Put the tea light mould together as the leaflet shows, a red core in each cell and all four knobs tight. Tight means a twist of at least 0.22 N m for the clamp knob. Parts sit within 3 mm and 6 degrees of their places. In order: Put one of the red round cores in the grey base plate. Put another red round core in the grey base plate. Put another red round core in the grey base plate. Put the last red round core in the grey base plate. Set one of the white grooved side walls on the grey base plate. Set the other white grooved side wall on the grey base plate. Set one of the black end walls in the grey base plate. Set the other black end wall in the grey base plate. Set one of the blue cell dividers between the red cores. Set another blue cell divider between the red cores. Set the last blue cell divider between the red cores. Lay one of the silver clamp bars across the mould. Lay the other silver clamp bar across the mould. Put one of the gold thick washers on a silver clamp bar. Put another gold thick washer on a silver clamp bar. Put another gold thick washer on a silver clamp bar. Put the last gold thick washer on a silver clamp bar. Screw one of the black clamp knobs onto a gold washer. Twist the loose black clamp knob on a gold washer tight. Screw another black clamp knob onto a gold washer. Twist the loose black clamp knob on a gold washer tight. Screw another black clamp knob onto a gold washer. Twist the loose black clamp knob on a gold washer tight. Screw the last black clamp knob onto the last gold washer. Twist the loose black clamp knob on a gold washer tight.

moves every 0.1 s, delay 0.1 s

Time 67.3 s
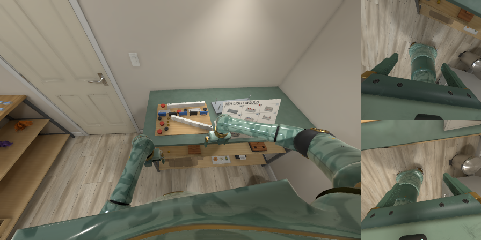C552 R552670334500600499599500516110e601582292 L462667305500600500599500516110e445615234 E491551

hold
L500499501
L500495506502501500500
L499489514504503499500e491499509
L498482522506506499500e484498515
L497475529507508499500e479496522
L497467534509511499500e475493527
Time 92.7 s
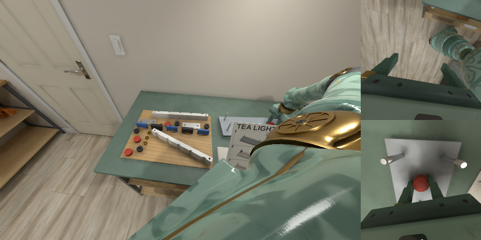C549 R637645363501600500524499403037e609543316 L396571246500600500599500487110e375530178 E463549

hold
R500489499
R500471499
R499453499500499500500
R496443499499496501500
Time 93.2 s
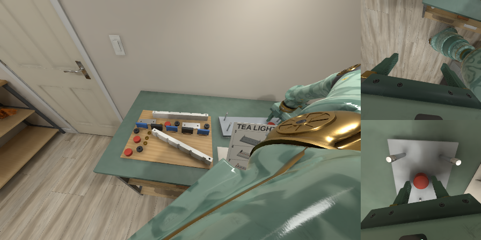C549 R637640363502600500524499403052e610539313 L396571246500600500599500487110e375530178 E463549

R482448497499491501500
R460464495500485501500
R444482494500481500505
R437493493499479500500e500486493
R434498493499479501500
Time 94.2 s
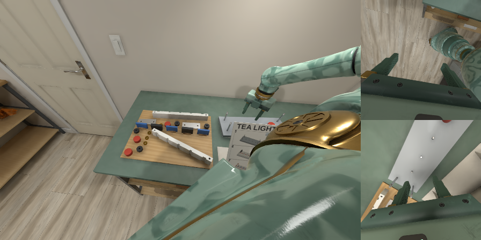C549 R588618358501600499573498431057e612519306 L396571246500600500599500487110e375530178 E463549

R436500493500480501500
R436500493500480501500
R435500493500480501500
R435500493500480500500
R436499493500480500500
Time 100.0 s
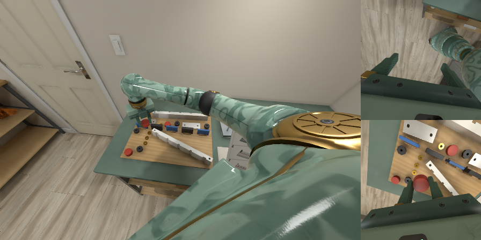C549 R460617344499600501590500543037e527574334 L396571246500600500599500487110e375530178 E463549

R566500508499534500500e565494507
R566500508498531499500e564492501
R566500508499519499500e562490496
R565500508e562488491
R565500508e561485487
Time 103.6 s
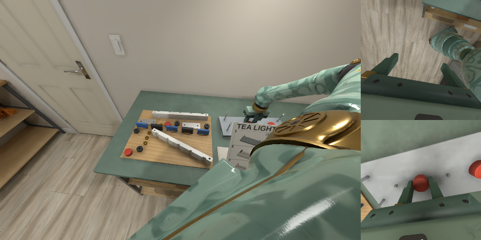C549 R602643364501600500600499497037e609536314 L396571246500600500599500487110e375530178 E463549

hold
hold
hold
R500501500500500500515
hold
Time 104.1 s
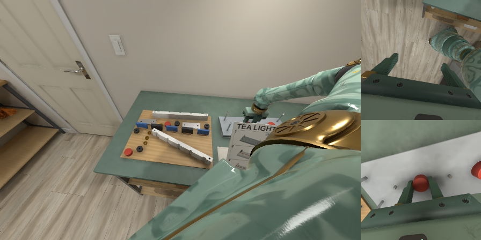C549 R602645364501600500600499497038e609537315 L396571246500600500599500487110e375530178 E463549

hold
hold
R501488499
R501469499
R498452499500496500500
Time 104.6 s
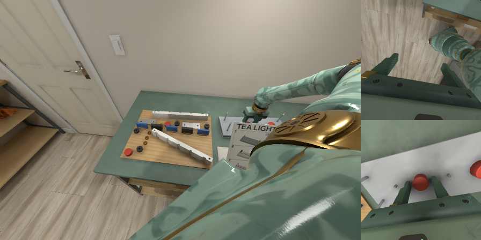C549 R602642364501600500600499497052e609536314 L396571246500600500599500487110e375530178 E463549

R494443498500488500500
R483449495499477500500
R465466491499466500500
R451483488499458500504
R444493487500455501500e500507503
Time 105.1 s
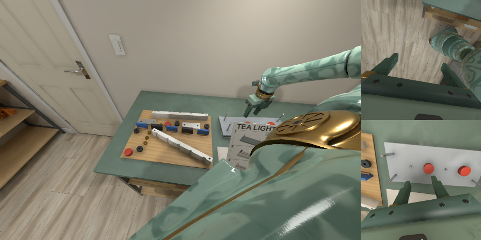C549 R592619362501600500594499535052e612521307 L396571246500600500599500487110e375530178 E463549

R443498486500455501500e499514507
R443500486500455500500
R442500486500456500500
R441500486500456500500
R439500485500465500500
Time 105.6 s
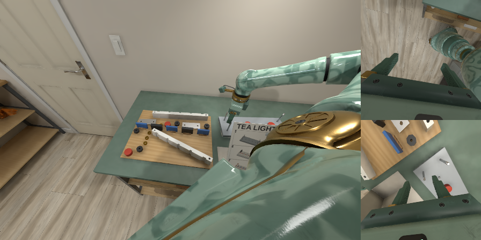C549 R562618354501600500537499593056e611528311 L396571246500600500599500487110e375530178 E463549

R437500484499481501500
R435500484499494501500
R434500483500499500500
R434500483e456547528
R434499484
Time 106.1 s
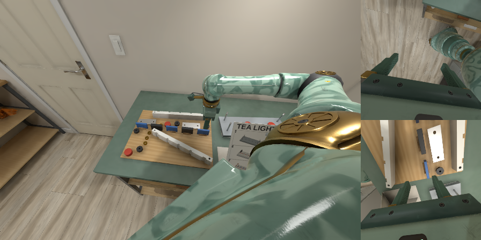C549 R527619345500600500512500599056e599551324 L396571246500600500599500487110e375530178 E463549

R434499484
R434500483
R434500482
R435499482
R435499483
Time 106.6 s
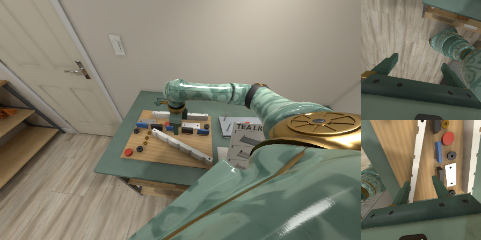C549 R492619337501600500513500599056e568568337 L396571246500600500599500487110e375530178 E463549

R435499483
R434500483
R434500483e435505490
R435500483e436504484
R435500482e437501479
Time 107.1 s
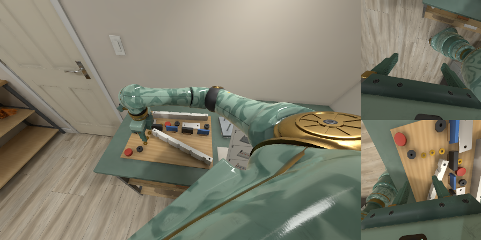C549 R457618328501600500513500599056e532571337 L396571246500600500599500487110e375530178 E463549

R440509484e443503473
R449525487
R465539491
R484548496
R497546501500500502500
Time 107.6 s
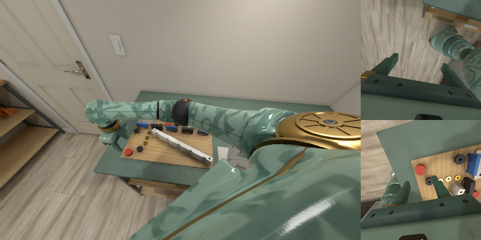C549 R432630321502600500513500599056e504574322 L396571246500600500599500487110e375530178 E463549

R502537502
R502523501
R501511500
R501503501
hold
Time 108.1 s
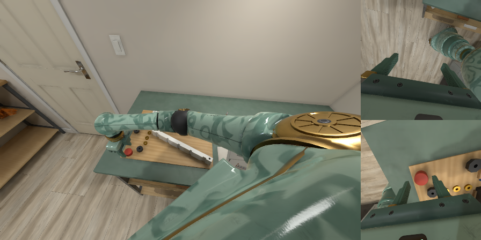C549 R431643321500600500512500599056e503580317 L396571246500600500599500487110e375530178 E463549

hold
hold
R501504500
R501508500
R501510500
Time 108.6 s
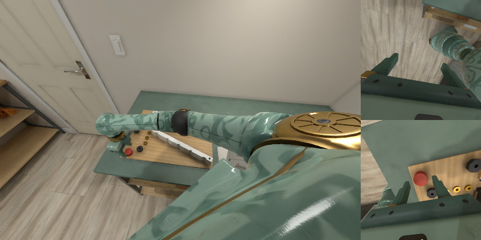C549 R432644321500600500512500599056e503580317 L396571246500600500599500487110e375530178 E463549

R500511500
R500511500
R500509500
R501505500
hold
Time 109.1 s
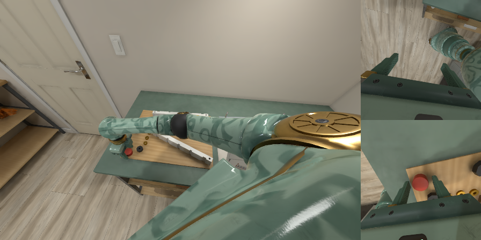C549 R432650321500600500512500599056e503582315 L396571246500600500599500487110e375530178 E463549

hold
R500500500500500500460
R500500500500500500460
R500499500500500500460
R501499500500500500490
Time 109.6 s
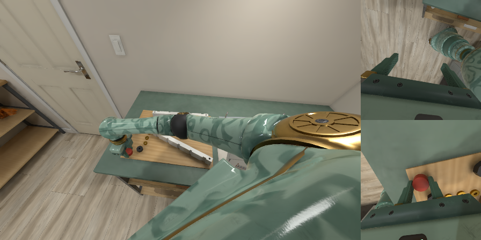C549 R432650321500600500512500599038e503582314 L396571246500600500599500487110e375530178 E463549

R501500500500500500490
R500500499500500500490
hold
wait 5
R501480500
R501460500
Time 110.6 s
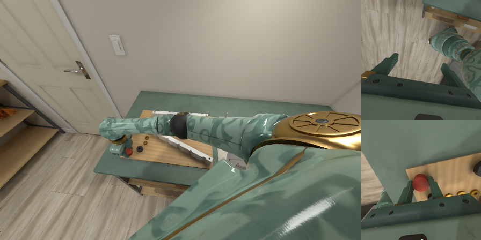C549 R432650321500600500512500599038e502582314 L396571246500600500599500487110e375530178 E463549

R501445500
R503439500
R517443504
R533455508
R550474513
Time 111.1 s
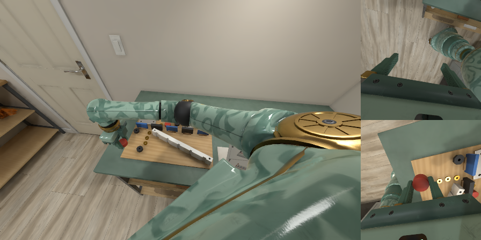C549 R434624322499600501513499599038e507574324 L396571246500600500599500487110e375530178 E463549

R561490516
R565498516
R565500516
R565500515
R565500516
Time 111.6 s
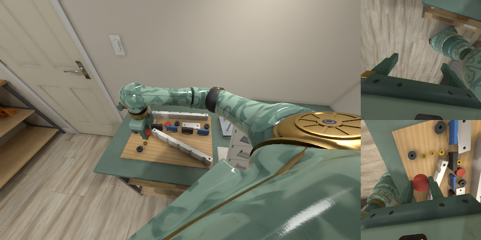C549 R464617329499600500513500599038e536571337 L396571246500600500599500487110e375530178 E463549

R566500516e565495499
R566500516
R565500516
R565500515
R565500515
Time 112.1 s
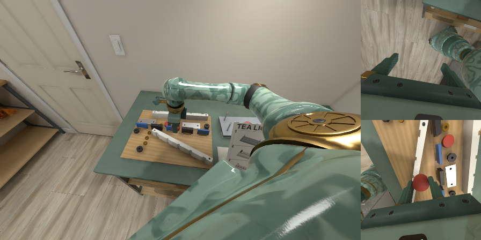C549 R498617338499600500513500599038e570567336 L396571246500600500599500487110e375530178 E463549

R566499515
R565499514
R564499514
R564500514
R565500513
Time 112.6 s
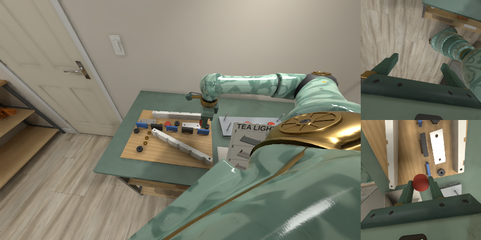C549 R532617346500600500512500599038e600549324 L396571246500600500599500487110e375530178 E463549

R564499512
R564499512501503500500
R563499512501515500500
R563499512500528500500
R561499511499537500500
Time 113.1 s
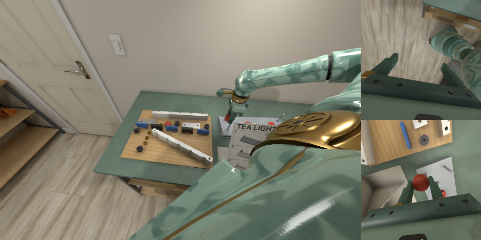C549 R566617353500600500522500598038e611524310 L396571246500600500599500487110e375530178 E463549

R560500511500541500500
R560500511500542500500
R561500511500542500500
R561500511500543500500e503502497
R558504511500542500500
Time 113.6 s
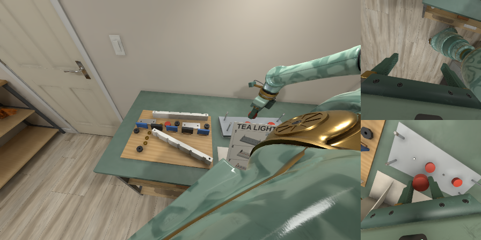C549 R598617359499600500582501558038e612517304 L396571246500600500599500487110e375530178 E463549

R547520509500539500500
R533536506500534499500
R517543504500521499500
R505541501
R499532499
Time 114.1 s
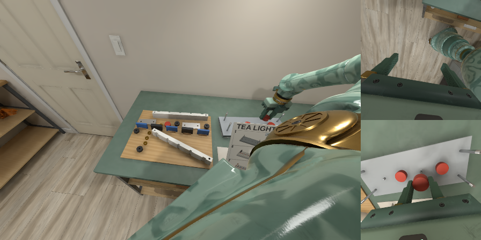C549 R620630363499600500600501497038e612527309 L396571246500600500599500487110e375530178 E463549

R498521499
R499510499
R499504500500500500500
hold
hold
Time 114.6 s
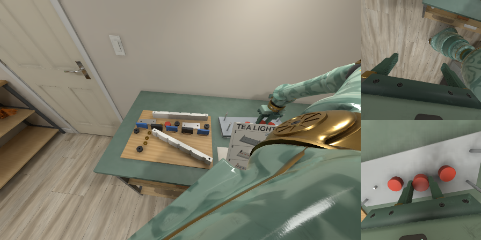C549 R620640363500600500600500497038e611534313 L396571246500600500599500487110e375530178 E463549

R498501500
R497503500499500499500
R498505500
R500506500
R501506499
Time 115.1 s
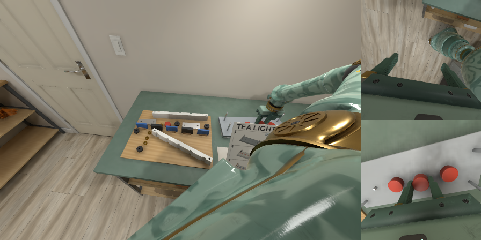C549 R619642363501600499600499497038e610535313 L396571246500600500599500487110e375530178 E463549

R500506499
R500507500
R499506500
R500503500
hold
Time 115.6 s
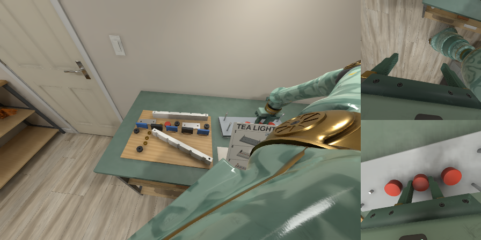C549 R619645363501600499600499497038e609538314 L396571246500600500599500487110e375530178 E463549

hold
hold
R500501500500500500514
hold
hold
hold
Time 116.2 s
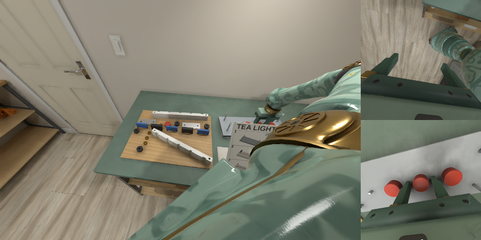C549 R619646363501600499600499497052e609538315 L396571246500600500599500487110e375530178 E463549

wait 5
Re503501496
Re504503495 Le499500500
hold
R499500499e503503495 Le499500500
Re504503496
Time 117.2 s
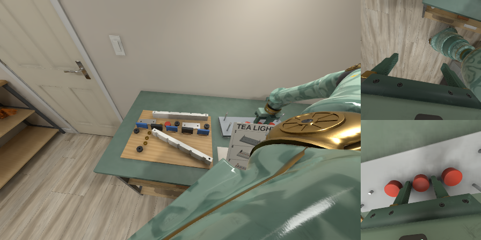C549 R619645364501600500600499497052e610539313 L396571246500600500599500487110e375530178 E463549

hold
hold
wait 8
R500500499
hold
Re502505497
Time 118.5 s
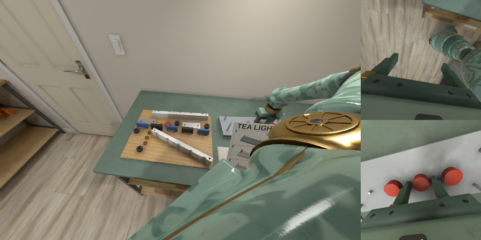C549 R619645363501600499600499497052e611539312 L396570246500600500599500487110e375529178 E463549

hold
hold
R500481500
R498462500500500501500
R487451499500499501500
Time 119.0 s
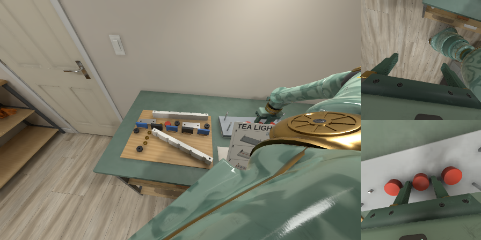C549 R619642363501600499600499497052e612538310 L396570246500600500599500487110e375529178 E463549

R473453500500498500500
R455469502
R441487503499498500505
R434497503499498501500
R433500502500498501500
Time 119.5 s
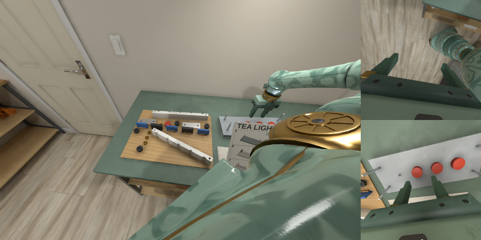C549 R602624364501600500600499499057e615529305 L396570246500600500599500487110e375529178 E463549

R434500502500498501500
R434499502500497500500
R434499502500497500500
R434499502
R434499502500498501500
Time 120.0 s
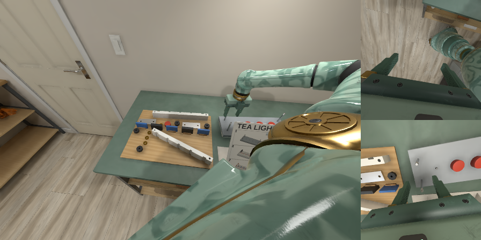C549 R567624365501600500600499504057e609537315 L396570246500600500599500487110e375529178 E463549

R434500502500498501500
R434500503500498500500e465524529
R434499503500498500500
R434498503500497500500
R434500502
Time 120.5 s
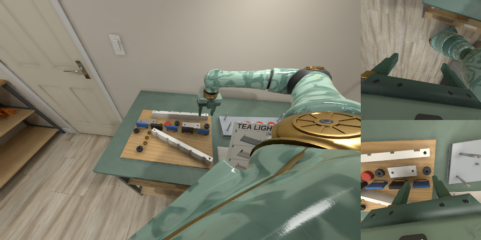C549 R531624366500600500600500507057e592551330 L396570246500600500599500487110e375529178 E463549

R434499502501498501500
R435499502501498501500
R435500502500497501500
R437503502
R449514502501498500500
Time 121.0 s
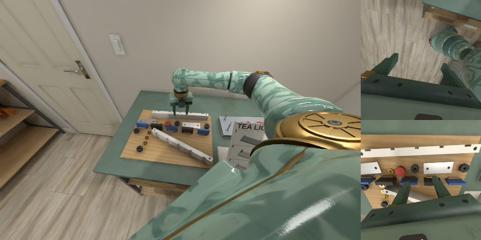C549 R496624367500600499599500511057e563559341 L396570246500600500599500487110e375529178 E463549

R464525502
R482529500
R495525500
R501515500
hold
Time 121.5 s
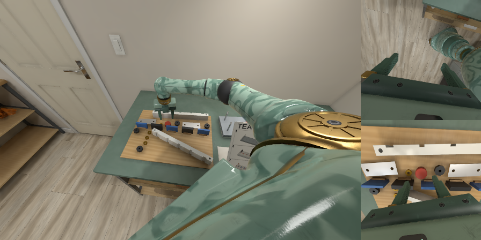C549 R480635368501600500599500513057e545566340 L396570246500600500599500487110e375529178 E463549

R501501500500499501500
hold
R501500500500500500500
hold
R500500500
R500504500
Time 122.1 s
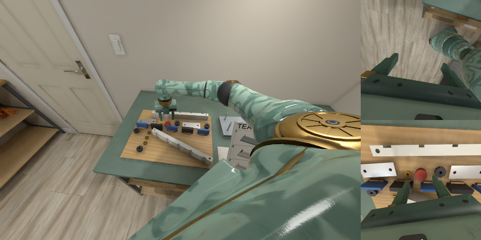C549 R480636368500600500599500514057e545567340 L396570246500600500599500487110e375529178 E463549

R501508500
R501512500
R500515500
R500517500
R501517500
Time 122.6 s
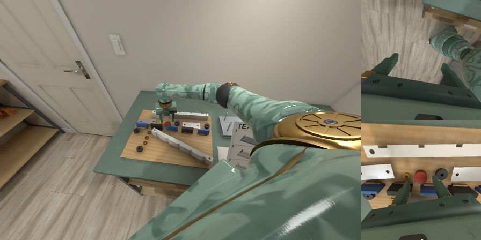C549 R480641368500600500599500514057e544569339 L396570246500600500599500487110e375529178 E463549

R500514500
R500511499
hold
hold
R500499500
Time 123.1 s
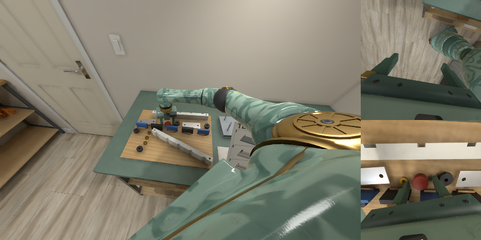C549 R480648368500600500599500514057e542572337 L396570246500600500599500487110e375529178 E463549

R500500500500500500460
R500500500500500500460
R500499500500500500461
hold
hold
hold
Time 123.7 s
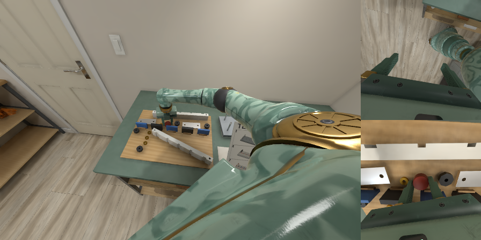C549 R480648368500600500599500514037e542572337 L396570246500600500599500487110e375529178 E463549

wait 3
R500480499
R500459499
R501443500
R505438500500501500500
R519443499499505500500
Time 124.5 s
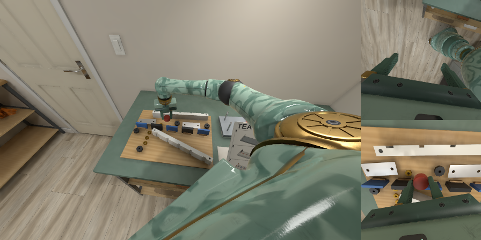C549 R480630368499600501599501513037e546566340 L396570246500600500599500487110e375529178 E463549

R536455498499509499500
R554474497499511499500
R564491497499512500500
R569499497499512500500
R569500497499512499500
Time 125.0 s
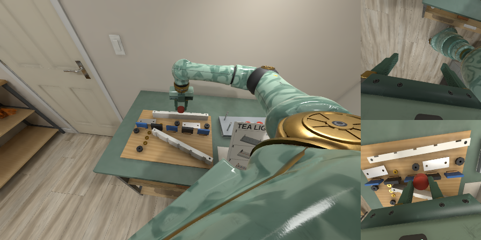C549 R504615367499600501600501496037e568555341 L396570246500600500599500487110e375529178 E463549

R569500496499512499500
R569500496499512500500
R569500497500512500500
R569499497500512500500
R569499497499512499500
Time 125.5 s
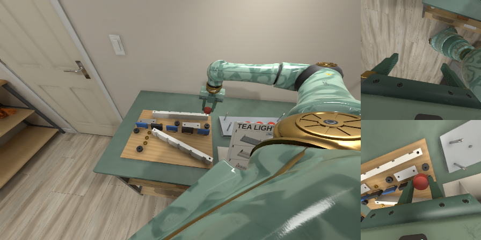C549 R540615366499600501597501474037e597546327 L396570246500600500599500487110e375529178 E463549

R568500497499512499500
R568500497500512500500
R566503497500511500500
R557516497500511500500e514489478
R545532498500511499500
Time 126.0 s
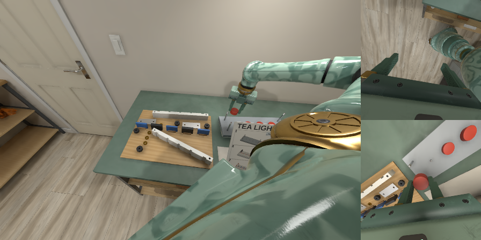C549 R575616365499600500589500454037e612533310 L396570246500600500599500487110e375529178 E463549

R526541500500507499500
R509542500
R501534500
R499523500501500500500
R499512499
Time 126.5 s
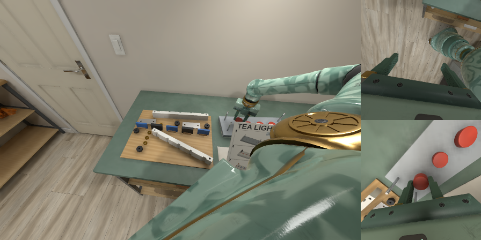C549 R585635364500600499585500447037e611537312 L396570246500600500599500487110e375529178 E463549

hold
hold
hold
R499501501
R499504502500500499500
R500506501
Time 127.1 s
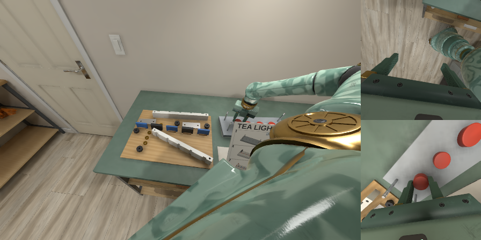C549 R585637364500600500585500447037e610538313 L396570246500600500599500487110e375529178 E463549

R500506500
R500506500
R500506500
R500506500
R500506500
